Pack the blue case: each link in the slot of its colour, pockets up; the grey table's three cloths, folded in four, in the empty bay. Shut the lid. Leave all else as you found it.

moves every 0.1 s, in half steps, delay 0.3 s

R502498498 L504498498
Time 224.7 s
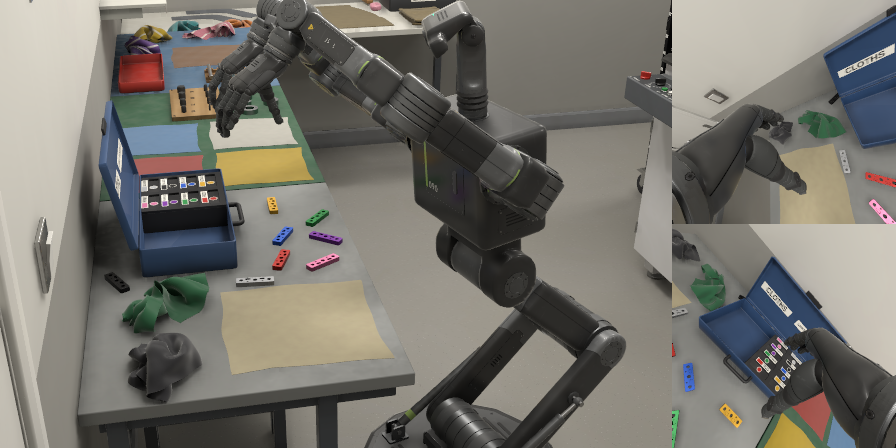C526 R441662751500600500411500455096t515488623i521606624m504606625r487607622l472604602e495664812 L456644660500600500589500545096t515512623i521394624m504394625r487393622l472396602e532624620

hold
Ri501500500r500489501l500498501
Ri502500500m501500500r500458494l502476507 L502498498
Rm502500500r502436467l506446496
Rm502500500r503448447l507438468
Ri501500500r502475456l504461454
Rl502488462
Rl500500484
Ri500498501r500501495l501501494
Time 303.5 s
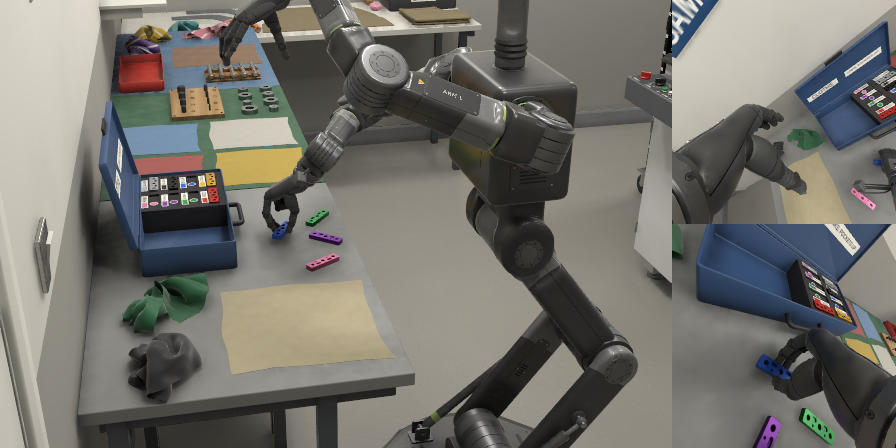C526 R464729724500600500405500532017t515529624i524561625m507561625r490541557l478541552e513680791 L458617682500600500598500520096t515512623i521394624m504394625r487393622l472396602e515614632

R438440549498478500500
R436446551498478500500
R433462557500480500500
R431478561500482502500
R429490565500484502500
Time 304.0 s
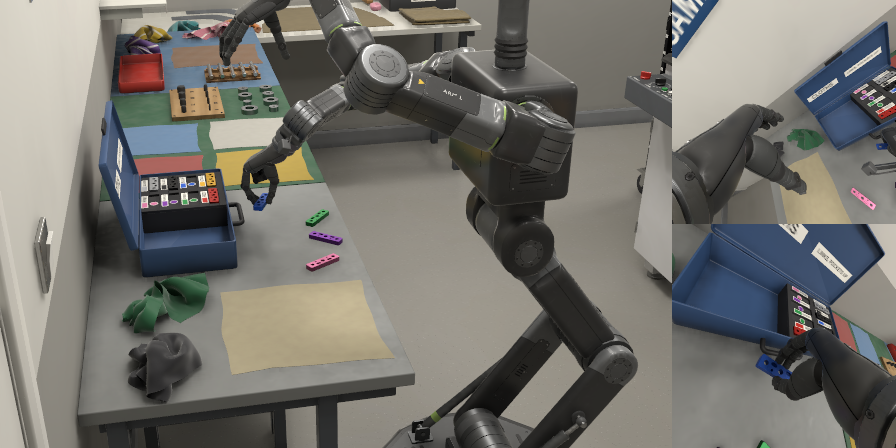C526 R450715734500600500402500517017t515529624i524561625m507561625r490542556l478542551e514669798 L458617683500600500598500520096t515512623i521394624m504394625r487393622l472396602e515614632

R427494567500484502500
R427498567500482502500
R429498567500482502500
R429498567500484502500
R429498565500484502500
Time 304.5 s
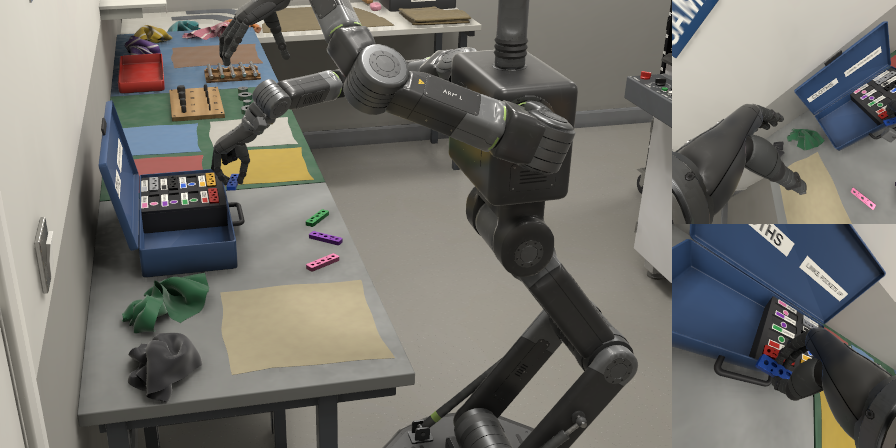C526 R431710749500600500400500501017t515529624i524561625m507561625r490542556l478542551e515664801 L458617683500600500598500520096t515512623i521394624m504394625r487393622l472396602e515614632

R433502561500484500500
R441504553500486500500
R456510538500490502500
R469516525502494502500
R483520511502496502500
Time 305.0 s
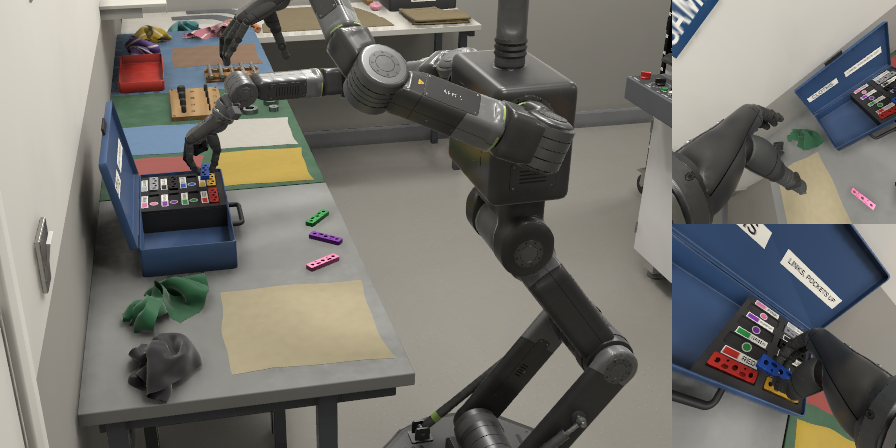C526 R412710766501600500401501486017t515529624i524561625m507561625r490542556l478542551e510664796 L458617683500600500598500520096t515512623i521394624m504394625r487393622l472396602e515614632

R494520502
R500512498
hold
hold
hold
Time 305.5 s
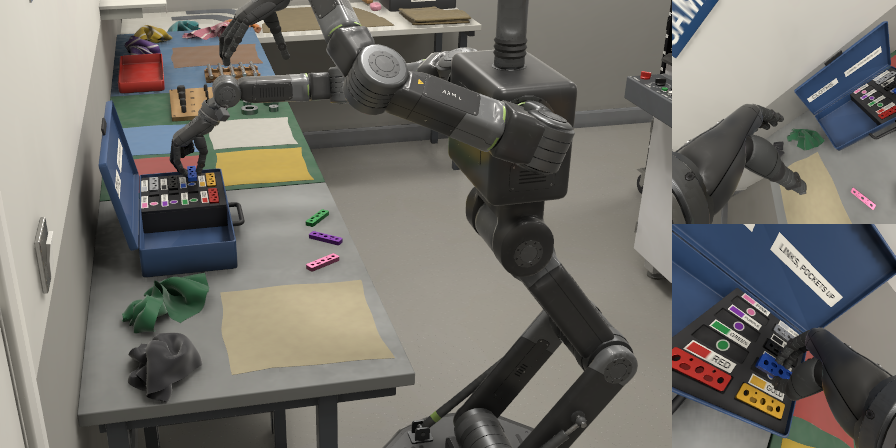C526 R404715773500600500402500481017t515529624i524561625m507561625r490542556l478542551e505665789 L458617682500600500598500520096t515512623i521394624m504394625r487393622l472396602e515614632

R504498498
hold
R502504498500498500500
R502508498
R502514498500498500500
R502512498500498500500
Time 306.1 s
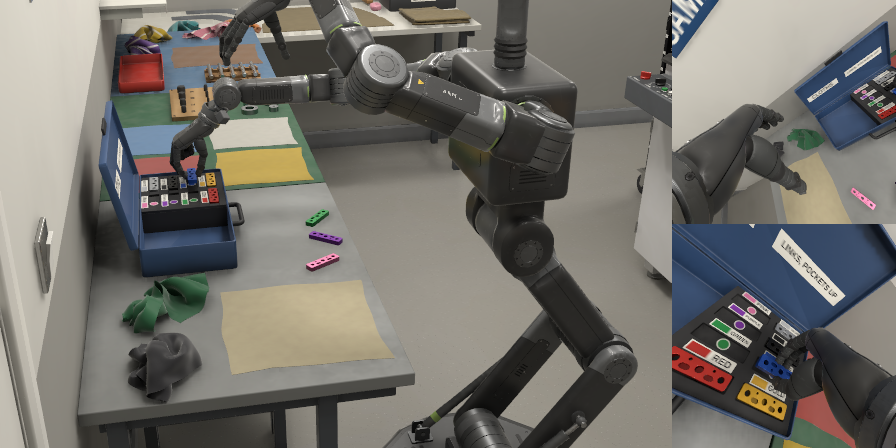C526 R404716772500600500402500481017t515529624i524561625m507561625r490542556l478542551e505665789 L458617682500600500598500520096t515512623i521394624m504394625r487393622l472396602e515614632

R502506498
R502500498
Re498494500
hold
hold
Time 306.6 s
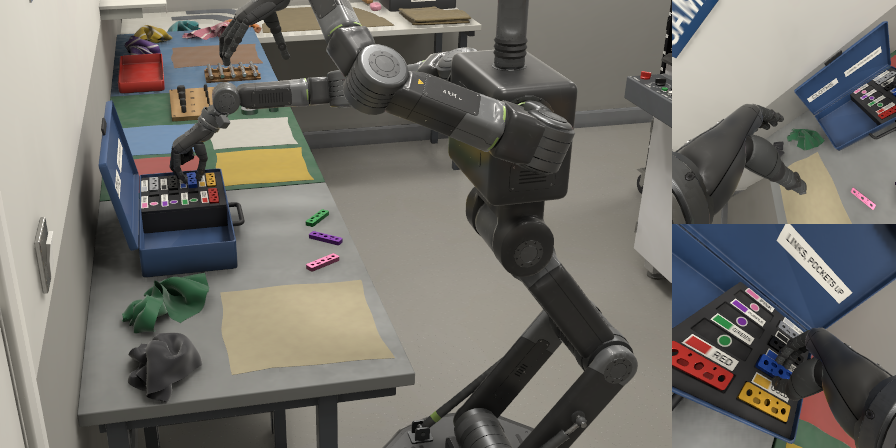C526 R404719773500600500402500479017t515529624i524561625m507561625r490542556l478542551e505666788 L458617682500600500598500520096t515512623i521394624m504394625r487393622l472396602e515614632

hold
Rt501509498i499496499m499495498
Rt499500500i500499500m500499500
Rt500499500i500501500m500501500
Rt500498500i500502500m500502500
Rt500498500i500502500m500502500
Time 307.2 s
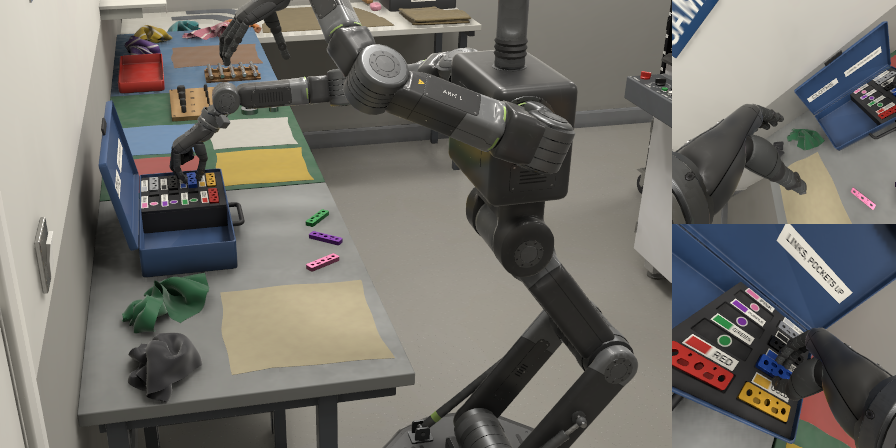C526 R404719773500600500402500479017t515529624i524561625m507561625r490542556l478542551e504666788 L458617682500600500598500520096t515512623i521394624m504394625r487393622l472396602e515614632

Rt500497500i500503500m500503500
Rt500495500i500504500m500507500r500500503l500499503
Rt500495500i500504500m500508500r500499504
Rt500495500i500503500m499507500r501497505l501498506
Rr500499506l501499503
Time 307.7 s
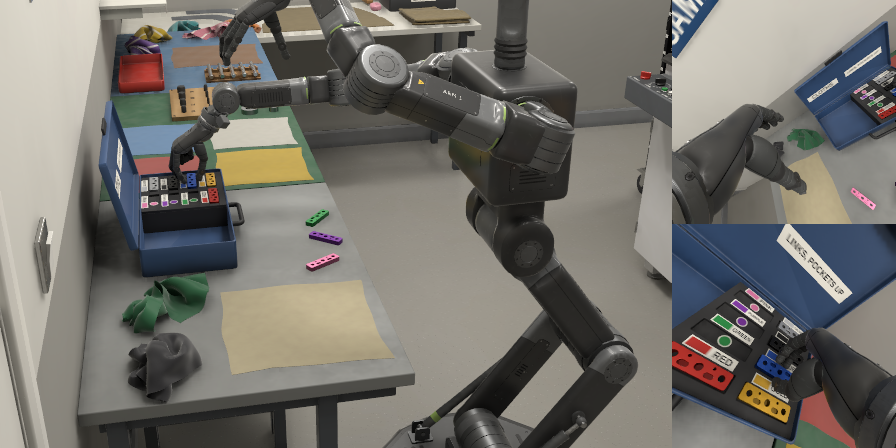C526 R404719772500600500402500479022t515527624i524564625m507563625r490542556l478542551e504666788 L458617682500600500598500520096t515512623i521394624m504394625r487393622l472396602e515614632

Ri500502500
Rt500501500r500501504l500499504
Rt500504500i499499500m500499500l500499503
Rt501510498i499496499m500496499r500500499l501500501
Rt501516497i499493499m500493499r500500497l501501497
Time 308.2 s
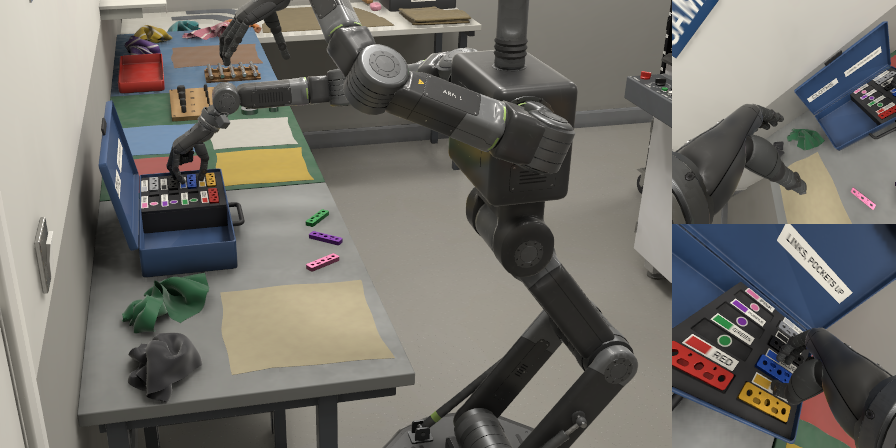C526 R404719773500600500402500479032t515523624i524568625m506571625r490540563l478540556e505666788 L458617682500600500598500520096t515512623i521394624m504394625r487393622l472396602e515614632

R502496498t501514497
R502488498t499494502i501504501m500501501r500500502l500500502
R504476498t499489502i501507501r500500502l500500502
R508464506500504500500t499487502i501506501r500500502
R510468508500506500500t500495500r500500501l500499501
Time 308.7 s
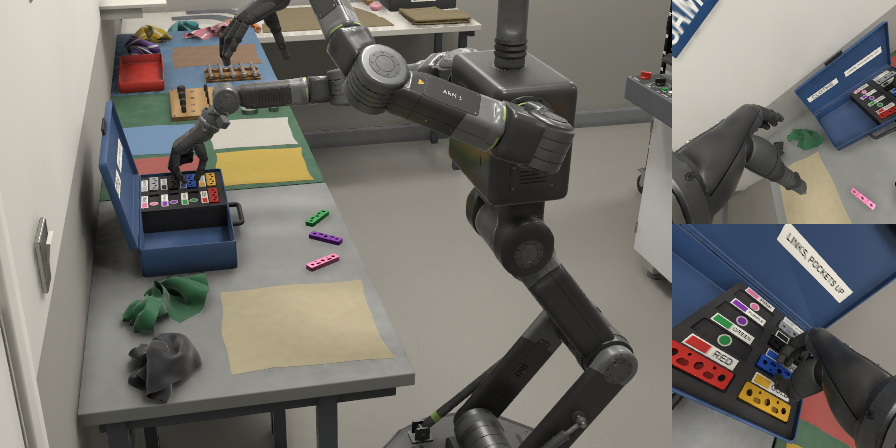C526 R404719773500600500402500479015t516534622i523563624m506565624r490541563l479540556e505666788 L458617682500600500598500520096t515512623i521394624m504394625r487393622l472396602e515614632

Rt501500500
R504494500t500501500i500499500
hold
hold
R514488491500504500500t500497500i500503500m500504500
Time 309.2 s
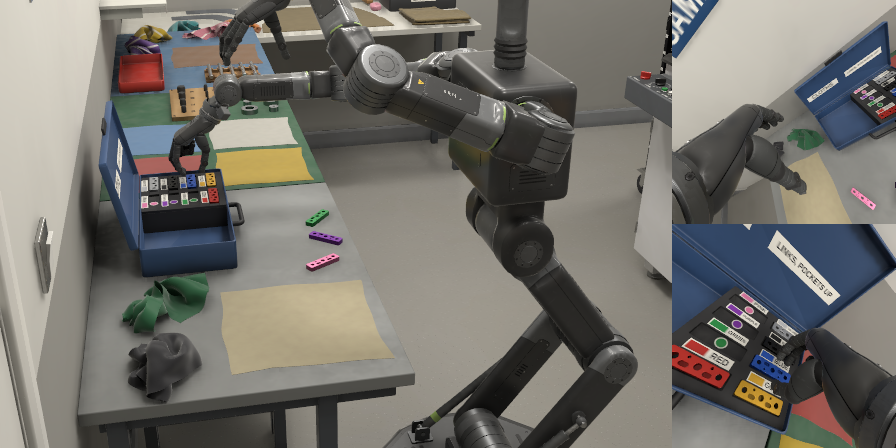C526 R405714774500600500402500481031t515524624i524570625m506569625r490540566l479539559e506664791 L458617683500600500598500520096t515512623i521394624m504394625r487393622l472396602e515614632

R527476483500508500500t500495500i500505500m500506500
R539466476500512500500
R548460468502514500500
R558460455502518500500
R565468443500522500500
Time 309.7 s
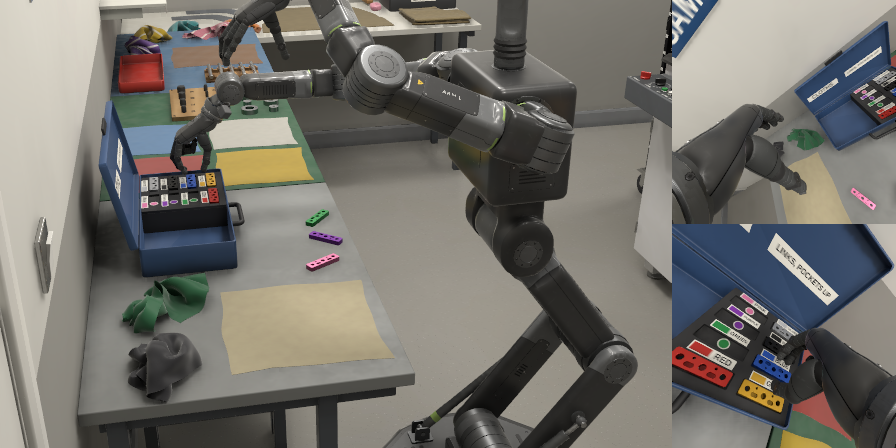C526 R407712773500600500401500484035t515522624i524571625m506572625r490540566l479539559e507663793 L458617682500600500598500520096t515512623i521394624m504394625r487393622l472396602e515614632

R569482431500526500500
R569494425500528500500
R570500419500528498500
R568502419500528498500
R568502419500526498500
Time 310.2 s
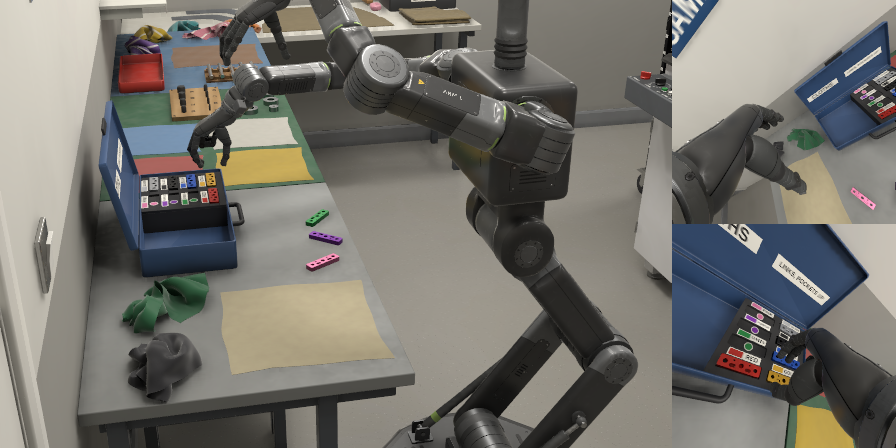C526 R421704761499600500400499501040t515519624i524574625m506575625r490540566l479539559e514661801 L458617682500600500598500520096t515512623i521394624m504394625r487393622l472396602e515614632

R570502419500526498500e477510475
R570500419500528498500e471510467
R568500421500528498500
R568502419500528498500
R568504419500526498500
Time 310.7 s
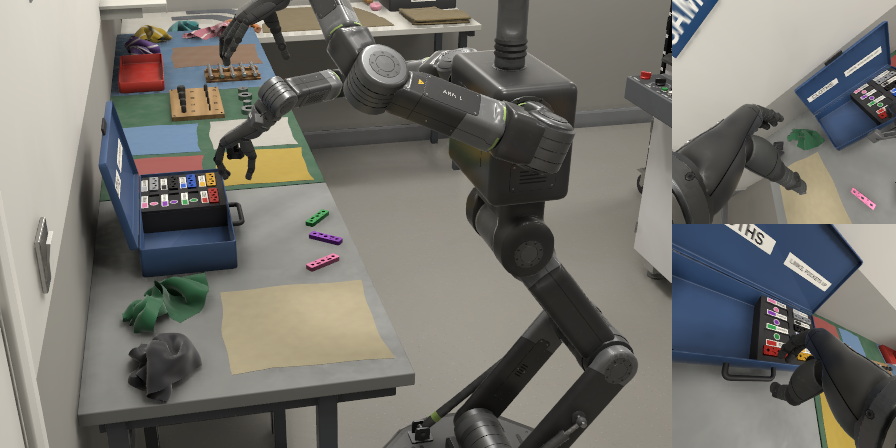C526 R439705742500600500403500525040t515519624i524574625m506575625r490540566l479539559e512664798 L458617682500600500598500520096t515512623i521394624m504394625r487393622l472396602e515614632

R568504419500526498500e459522432
R568506419502526498500e455504430
R570512421502526498500e455490430
R572518423500524500500e453462428
R571526427500522500500e453446426
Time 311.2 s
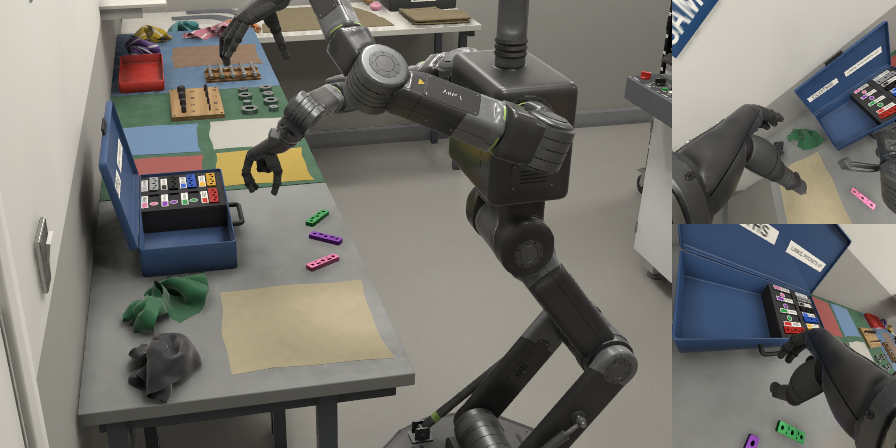C526 R456706723500600499412500548040t515519624i524574625m506575625r490540566l479539559e504669785 L458617682500600500598500520096t515512623i521394624m504394625r487393622l472396602e515614632

R571528431500522500500e458446418
R569530433500522498500e466460408
R569530433500522498500e472470405
R563534439500520498500e482488407
R552538450500516498500e490492421
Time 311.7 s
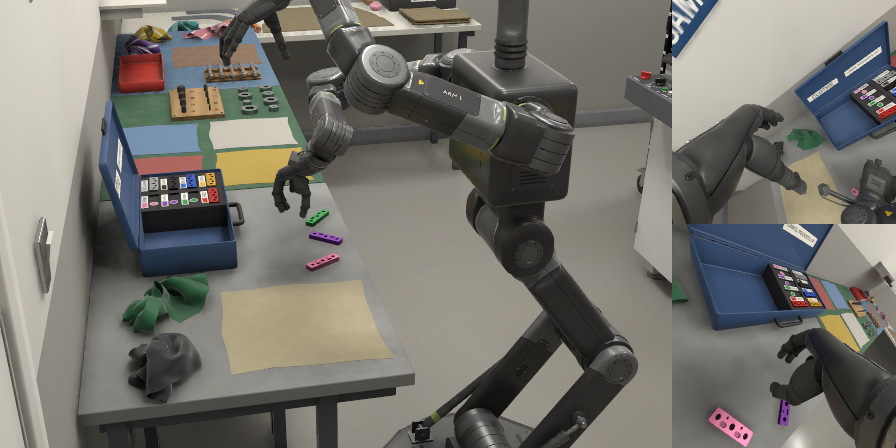C526 R474712704499600500424499565040t515519624i524574625m506575625r490540566l479539559e492661766 L458617682500600500598500520096t515512623i521394624m504394625r487393622l472396602e515614632

R534542466500510498500e495492444
R519542483500506500500e498494460
R508534492e499496478
R504524498e499494488
R502512500
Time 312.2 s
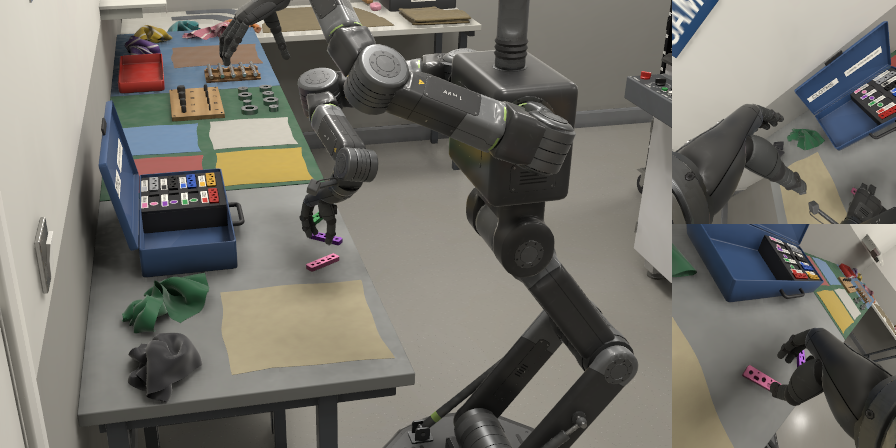C526 R488722691500600500435500576040t515519624i524574625m506575625r490540566l479539559e488656745 L458617682500600500598500520096t515512623i521394624m504394625r487393622l472396602e515614632

R502504500
hold
hold
R502508498
R502518498
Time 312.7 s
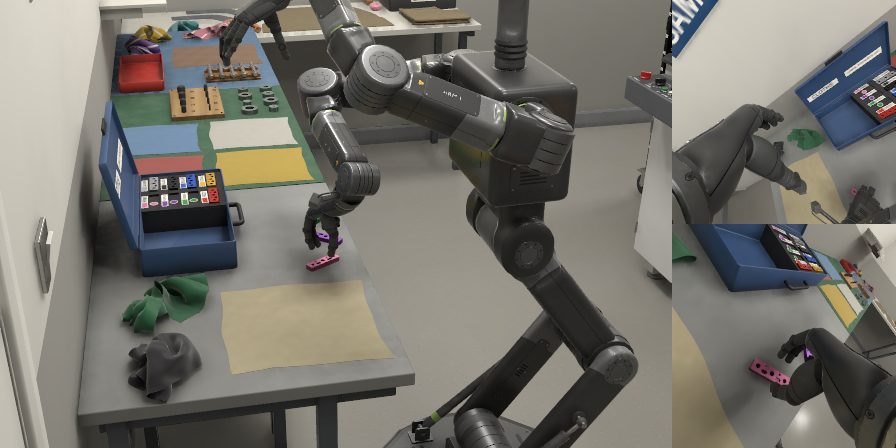C526 R489728690500600500435500576040t515519624i524574625m506575625r490540566l479539559e488656742 L458617682500600500598500520096t515512623i521394624m504394625r487393622l472396602e515614632

R502526498
R500526498
R502522500
R502514500
R502506498
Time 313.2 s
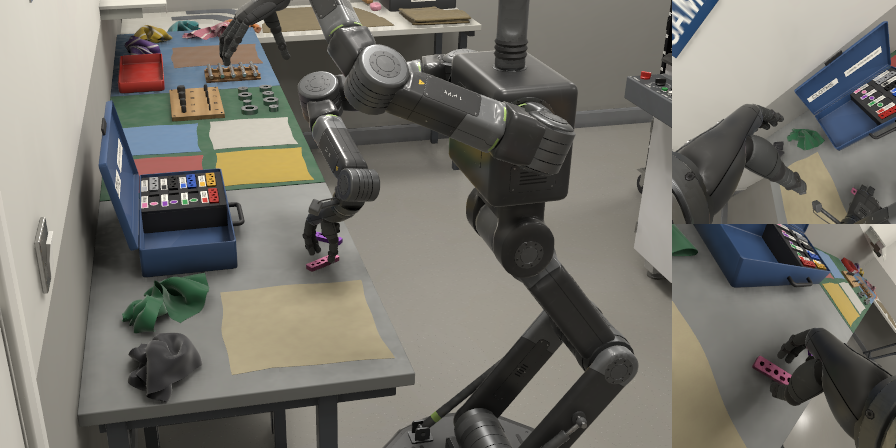C526 R489732690500600500435500576040t515519624i524574625m506575625r490540566l479539559e489658741 L458617682500600500598500520096t515512623i521394624m504394625r487393622l472396602e515614632

hold
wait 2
Rt500505500i500495500m500495500
hold
Rt500505500i500495500m500495500
Rt500504500i500495500m500495500
